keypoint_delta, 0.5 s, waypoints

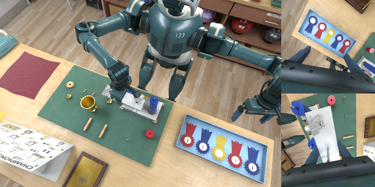R -78 729 344, -1 100 0, -40 -1 -92, 58. L 456 689 222, -2 98 -21, -100 -1 7, 110. Base. Camera 984, 1 90 45, 100 -1 0

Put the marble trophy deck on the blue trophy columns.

R585505541497500490505500508 L500500500 B500500500
